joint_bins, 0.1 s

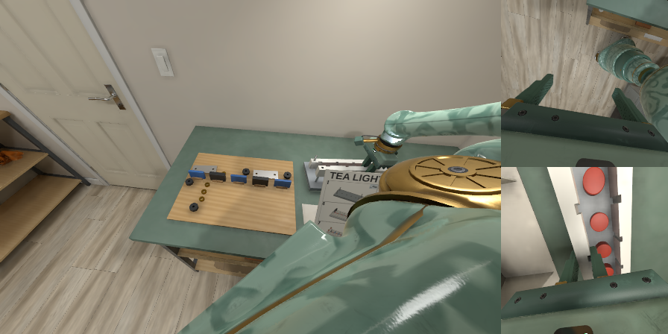R joints 65 112 -101 95 115 -60 -56, 165 -654 968, 1 -1 -100, 78 -63 2, 22. L joints 108 68 -87 127 148 -124 59, 344 290 1197, 0 0 -100, -70 -72 0, 110. Torso joints 429. Base. Head -37 49. Camera 100 -48 1464, 53 -40 -75, -60 -80 0

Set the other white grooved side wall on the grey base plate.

128 125 125 126 127 132 126 0 128 128 128 128 128 128 128 255 128 128 128 128 128 128
